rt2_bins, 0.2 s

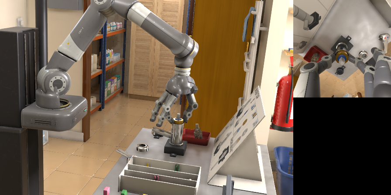R 589 -44 139, 0 -1 -100, -85 -53 1, 36, tips 0 -31 176, 30 95 176, 0 28 178, -30 95 176. Camera 648 -1448 604, -13 95 -27, 99 15 6

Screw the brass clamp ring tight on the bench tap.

0 128 128 128 129 127 45 220 128 127 129 128 128 128 128 130 129 128 128 128
